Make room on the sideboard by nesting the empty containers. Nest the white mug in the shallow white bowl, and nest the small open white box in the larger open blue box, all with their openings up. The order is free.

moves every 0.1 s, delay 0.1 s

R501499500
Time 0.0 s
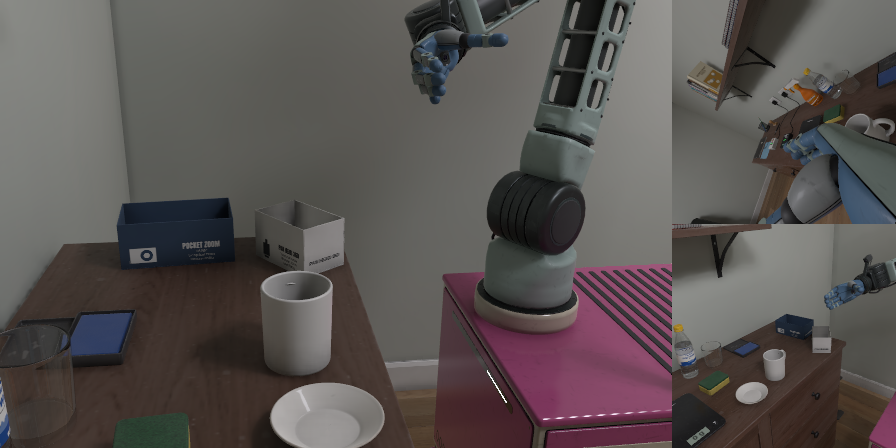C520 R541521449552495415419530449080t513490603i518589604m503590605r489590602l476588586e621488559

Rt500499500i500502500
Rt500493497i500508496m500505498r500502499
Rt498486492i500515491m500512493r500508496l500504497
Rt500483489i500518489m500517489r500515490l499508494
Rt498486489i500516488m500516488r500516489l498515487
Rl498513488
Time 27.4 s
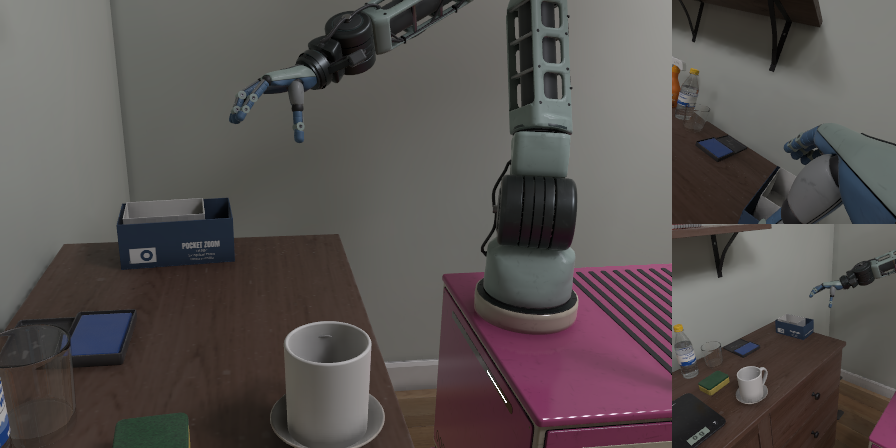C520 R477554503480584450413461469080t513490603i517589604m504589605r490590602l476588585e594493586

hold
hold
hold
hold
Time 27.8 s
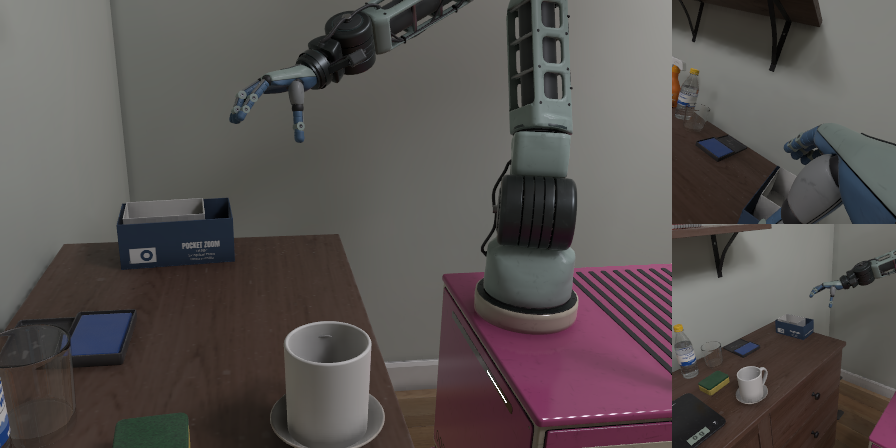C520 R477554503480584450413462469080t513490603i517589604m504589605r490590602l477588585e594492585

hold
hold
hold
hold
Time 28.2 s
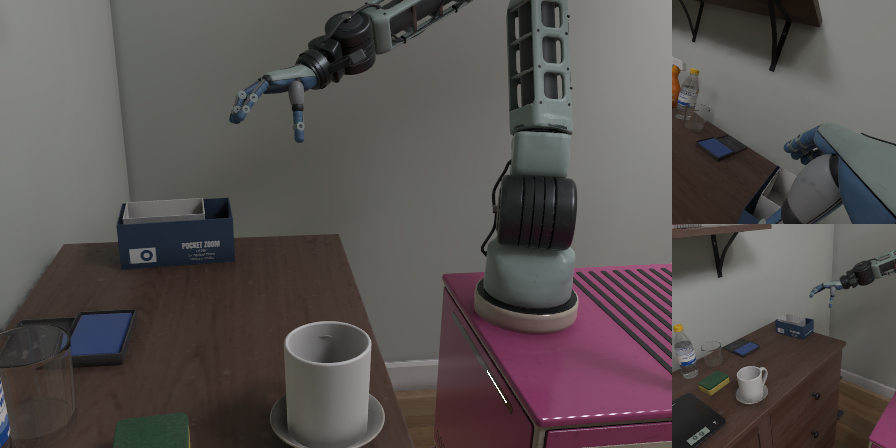C520 R477554503480584450413462469080t513490603i517589604m504589605r490590602l477588585e594492585

done
